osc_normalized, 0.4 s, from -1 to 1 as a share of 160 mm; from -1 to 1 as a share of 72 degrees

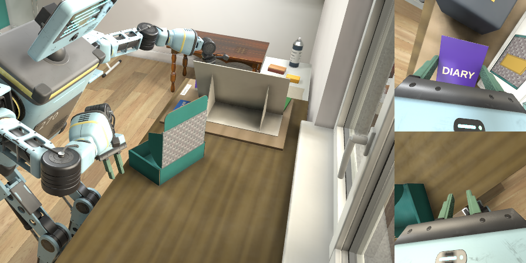R 381 -73 110, 32 -11 -94, -35 -94 0, 30. L 433 784 58, 19 7 -98, 30 -95 -1, 95. Base. Camera 950 -975 1002, -26 79 -56, 93 35 7

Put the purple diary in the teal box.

[0.000, 0.000, 0.000, 0.000, 0.000, 0.000, 0.46, 0.064, -0.152, 0.530, -0.043, 0.009, 0.011, -0.63, 0.000, 0.000, 0.000]
